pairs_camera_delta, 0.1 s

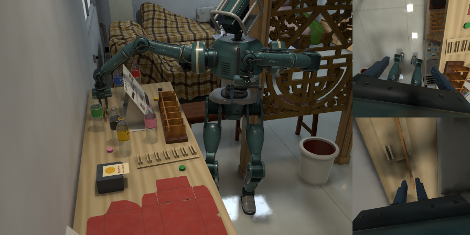R -433 -64 1997, 3 85 53, 98 -14 17, 22. L 324 -79 1567, 4 88 48, -99 -2 12, 110. Base. Camera 971, -4 -88 -48

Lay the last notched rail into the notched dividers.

R: position x=+1 y=+15 z=+7 | L: position x=+0 y=+0 z=+0 | base forward=+0 left=+0 turn_left=+0.0
